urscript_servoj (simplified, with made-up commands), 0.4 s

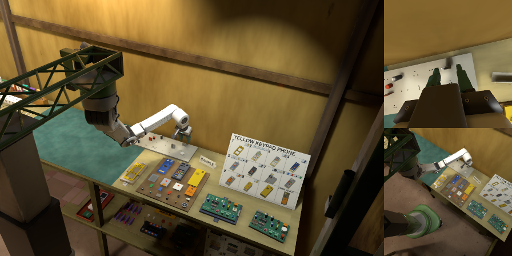R joints -22 34 47 80 -16 -84 -26, 909 -130 925, 36 0 -93, 1 -100 0, 41. Torso joints 591. Base. Camera -507 -770 2084, 76 32 -57, 43 -90 7
servoj([-0.3804, 0.5965, 0.8249, 1.4018, -0.2774, -1.4746, -0.4558])
rq_move(144)
set_torso([0.591])
set_base([0.000, 0.000, 0.0000])

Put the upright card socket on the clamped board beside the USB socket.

servoj([-0.3684, 0.5893, 0.8120, 1.3467, -0.2465, -1.4178, -0.4849])
set_base([0.000, 0.000, 0.0004])
